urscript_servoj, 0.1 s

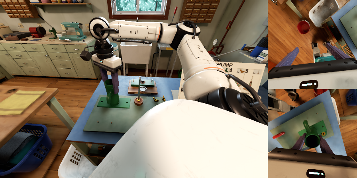R joints 117 62 -105 107 -75 95 -44, 425 -310 183, 0 1 -100, 100 -4 0, 57. L joints 119 43 -82 114 122 -105 78, 338 158 288, 0 0 -100, 0 -100 0, 128. Torso joints 375. Base. Head -55 40. Camera 119 -70 493, 44 -62 -65, -82 -58 0
servoj([2.0439, 1.0773, -1.8295, 1.8649, -1.3076, 1.6608, -0.7617]) # right
rq_move(142) # right
servoj([2.0794, 0.7418, -1.4320, 1.9966, 2.1287, -1.8300, 1.3595]) # left
rq_move(0) # left
set_torso([0.375])
set_base([0.000, 0.000, 0.0000])
set_head([-0.9573, 0.7009])

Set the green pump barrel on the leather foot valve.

servoj([2.0684, 1.0978, -1.8584, 1.7146, -1.3316, 1.6964, -0.9333]) # right
rq_move(162) # right
servoj([2.0786, 0.7455, -1.4319, 2.0020, 2.1283, -1.8282, 1.3608]) # left
set_base([0.000, 0.000, -0.0003])
